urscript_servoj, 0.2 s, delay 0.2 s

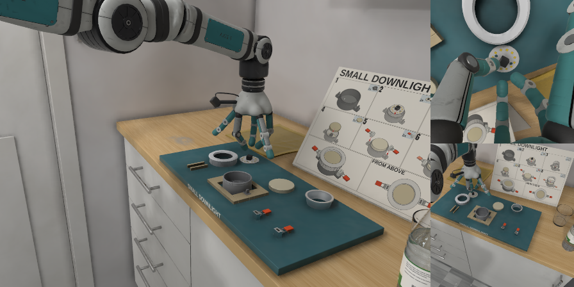R joints -25 94 12 0 74 8, 741 318 67, 0 0 -100, 95 30 0, 24, tips 0 -19 147, 109 -36 133, 12 16 147, -12 16 147, -109 -36 133. Torso joints 892. Camera 305 -540 426, 34 87 -35, 93 -36 1
servoj([-0.4361, 1.6394, 0.2143, -0.0016, 1.2858, 0.1350])
rq_move(216)
set_thumb([0.000, -0.019, 0.147])
set_index([0.109, -0.036, 0.133])
set_middle([0.012, 0.016, 0.147])
set_ring([-0.012, 0.016, 0.147])
set_little([-0.109, -0.036, 0.133])
set_torso([0.892])

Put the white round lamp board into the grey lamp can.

servoj([-0.4361, 1.6335, 0.2254, -0.0016, 1.2804, 0.1352])
rq_move(240)
set_thumb([0.000, -0.011, 0.147])
set_index([0.113, -0.037, 0.129])
set_middle([0.007, 0.010, 0.147])
set_ring([-0.007, 0.010, 0.147])
set_little([-0.113, -0.037, 0.129])
